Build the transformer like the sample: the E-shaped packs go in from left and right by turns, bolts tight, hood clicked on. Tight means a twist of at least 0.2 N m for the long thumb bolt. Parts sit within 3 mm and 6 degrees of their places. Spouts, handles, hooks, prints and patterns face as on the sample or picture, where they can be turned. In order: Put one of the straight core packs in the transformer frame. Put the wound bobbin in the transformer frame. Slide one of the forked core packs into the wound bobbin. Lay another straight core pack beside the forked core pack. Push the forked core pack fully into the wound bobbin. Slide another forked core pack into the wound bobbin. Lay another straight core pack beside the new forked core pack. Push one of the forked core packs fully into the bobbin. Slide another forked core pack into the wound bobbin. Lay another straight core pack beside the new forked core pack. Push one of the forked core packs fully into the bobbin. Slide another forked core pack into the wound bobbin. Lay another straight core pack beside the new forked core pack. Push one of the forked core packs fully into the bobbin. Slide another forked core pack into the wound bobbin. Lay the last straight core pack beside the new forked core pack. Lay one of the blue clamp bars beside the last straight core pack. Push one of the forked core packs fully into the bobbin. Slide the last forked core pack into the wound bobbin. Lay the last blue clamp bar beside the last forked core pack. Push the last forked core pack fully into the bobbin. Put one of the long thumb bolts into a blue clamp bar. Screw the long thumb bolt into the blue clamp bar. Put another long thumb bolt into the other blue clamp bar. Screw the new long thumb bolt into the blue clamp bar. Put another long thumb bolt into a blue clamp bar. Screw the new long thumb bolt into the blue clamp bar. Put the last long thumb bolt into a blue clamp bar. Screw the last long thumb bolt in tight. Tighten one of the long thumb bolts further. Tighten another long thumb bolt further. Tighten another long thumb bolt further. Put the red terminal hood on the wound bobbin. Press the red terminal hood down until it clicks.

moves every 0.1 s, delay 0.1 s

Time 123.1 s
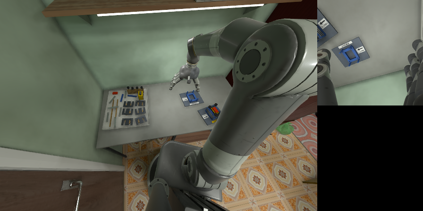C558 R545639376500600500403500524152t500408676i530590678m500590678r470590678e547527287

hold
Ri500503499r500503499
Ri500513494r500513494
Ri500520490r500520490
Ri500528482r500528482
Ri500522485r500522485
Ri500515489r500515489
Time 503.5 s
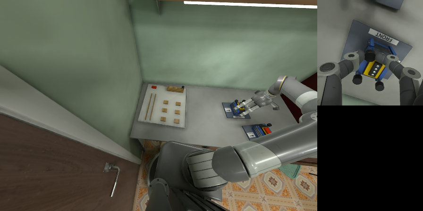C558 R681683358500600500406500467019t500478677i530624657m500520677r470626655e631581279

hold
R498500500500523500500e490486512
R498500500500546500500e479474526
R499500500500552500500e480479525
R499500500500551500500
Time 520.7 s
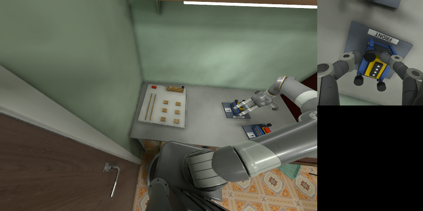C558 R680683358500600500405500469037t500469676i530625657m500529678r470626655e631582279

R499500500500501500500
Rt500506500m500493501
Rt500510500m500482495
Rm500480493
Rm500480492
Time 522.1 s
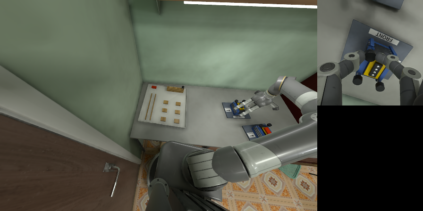C558 R681683358500600500405500468018t500479677i530625657m500520676r470626655e631582279

R499500500500523500500e490486513
R498500500500546500500e480475527
R499500500499552500500e479479525
R499499500500551500500
R499499500500550500500
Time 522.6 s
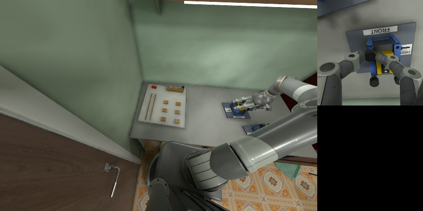C558 R681683358500600500405500531018t500479677i530625657m500520676r470626655e625575287

R499499500500549500500
R499499500500549500500
R499499500500550500500
R499499500500551500500
R499499500500551500500
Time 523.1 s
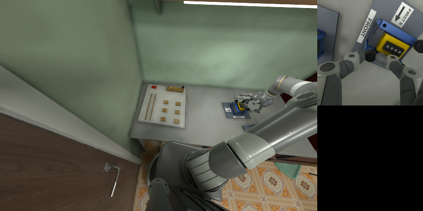C558 R681683358500600500472500596018t500479677i530625657m500520676r470626655e621572292

R499499500500551500500
R499499500500551500500
R499499500500552499500e493496509
R499499500500552499500
R500499500500551500500
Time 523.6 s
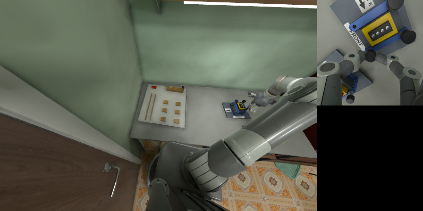C558 R680683358500600500566500575018t500479677i530625657m500520676r470626655e617570297

R500499500500551500500
R500499500500552500500
R500499500500553500500
R500499500500554500500e492499510
R500499499500554499500
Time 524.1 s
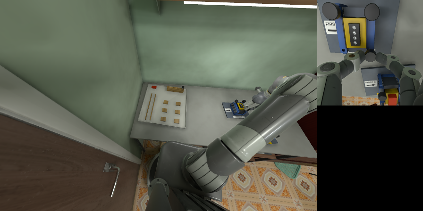C558 R680683358500600500599500483018t500479677i530625657m500520676r470626655e612569304

R500499499499554500500
R500499499499554500500
R500499499500553500500
R500499499500553499500e491501510
R499499499500554500500
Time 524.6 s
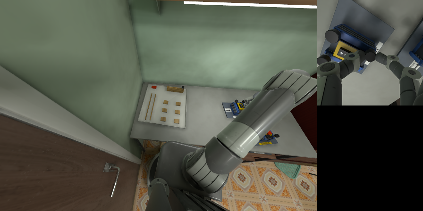C558 R681683358500600500535500406018t500479677i530625657m500520676r470626655e607569311

R499499499500554500500
R499499499499554500500
R499499499499554500500
R499499499500553500500
R499499499500551500500e491504511
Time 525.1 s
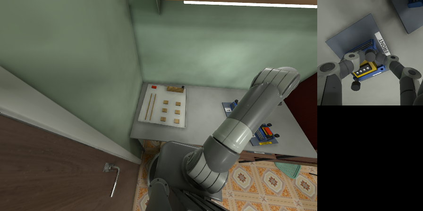C558 R681683358500600500436500423018t500479677i530625657m500520676r470626655e601571318

R499499499499535500500
hold
R499499499500502500500
hold
Rt500492500m500496498
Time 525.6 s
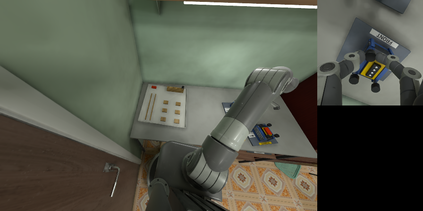C558 R681683358500600500410500456018t500479677i530625657m500520676r470626655e598573321

Rt500480499m500512500
Rt500483498m500510499
Rt500483498m500511499
Rt500498500m500504501
Rt500505500m500500502
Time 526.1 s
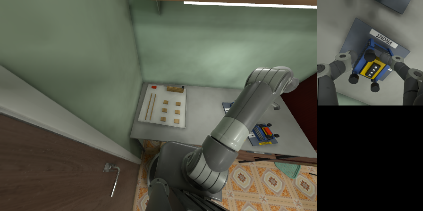C558 R681683358500600500410500456047t500461675i530625657m500530675r470626655e598573321

Rt500508501
Rt500507500m500497501
Rm500498501
hold
hold
hold
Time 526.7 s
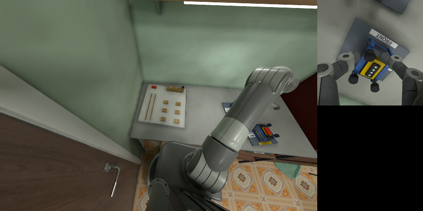C558 R681683358500600500410500456037t500468676i530625657m500529678r470626655e599573321

R500491500t500502500i500500499m500498500r500499502
R499483500i500499500m500496499r500498502
R497481501500499500500t500507498i500497502m500488497r500495505
R494485503500497500500t500502499i500503497m500496499r500499501
R484492509500494500500t500500501i500505496m500503501
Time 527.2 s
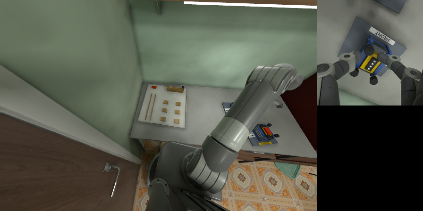C558 R680677359500600500411500455026t500472675i530618663m500522676r470624658e597570321

R471498515500490500500t500498501i500509492
R458499522499484500500i500505496
R449499527499480501500i500504497
R445500530499479501500e473485503
R444500529499479500500i500501499e474486502
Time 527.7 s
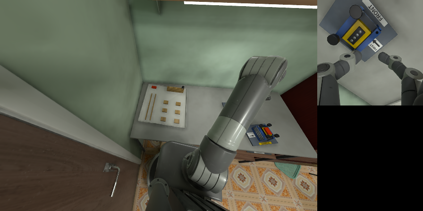C558 R659675370500600500427499432032t500471676i530624657m500527678r470624657e586563322

R443500529500479501500
R443500530500479501500
R444500530499479501500
R445500529499479501500
R444500529499479501500
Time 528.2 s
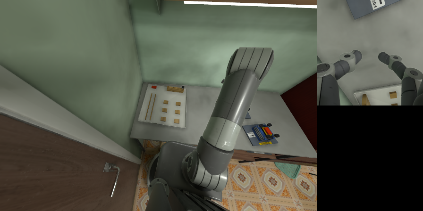C558 R627675386499600498461498408033t500471676i530623658m500527678r470624657e571557324

R444500529499479500500
R444500529500479500500
R444500530500479500500e482502506
R445499529500479501500
R445500529499479501500
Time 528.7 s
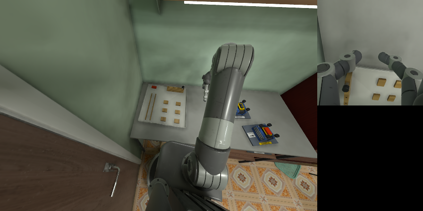C558 R596675403501600497501497400033t500471676i530623658m500527678r470624657e559556328

R444500530499479500500
R444501530500479500500
R448500527500481500500
R456500523500483500500
R467500517500488501500
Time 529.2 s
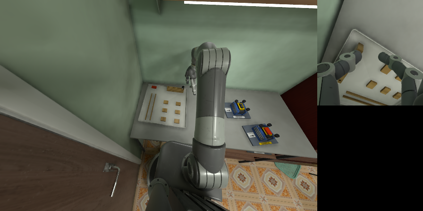C558 R566675419502600496540495408033t500471676i530623658m500527678r470624657e547563334

R480500510500493501500
R492500504
R499500501501499500500
R500500500
hold
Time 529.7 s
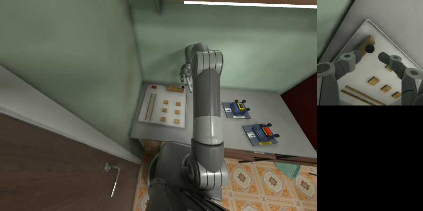C558 R559675423502600496549496413033t500471676i530623658m500527678r470624657e544566336

R500501499
R500507499
R500514499
R500521499
R500524499
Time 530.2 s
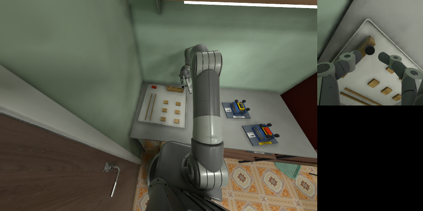C558 R558680423502600496549496413033t500471676i530623658m500527678r470624657e544567337

R500520499
R500513500
R500506500
hold
hold
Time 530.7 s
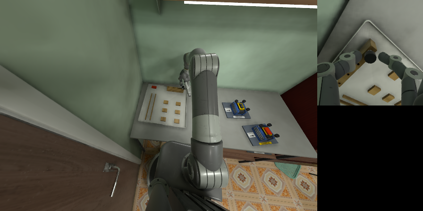C558 R558688422502600496549496413033t500471676i530623658m500527678r470624657e544571339

hold
Rt500504500m500495500
hold
Rt500504500m500495500
Rt500504500m500495500
Rt500504500m500495500
Rt500504500m500495500
